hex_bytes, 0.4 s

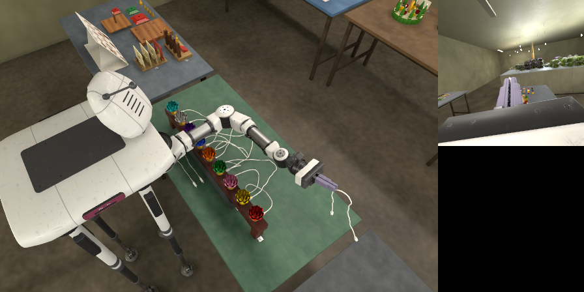R 377 943 475, 66 -25 -70, -74 -8 -67, 2. Base. Camera 2248, -2 82 57, 100 2 0

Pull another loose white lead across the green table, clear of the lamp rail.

6D37B97D98AE7C87A7FFF800800800
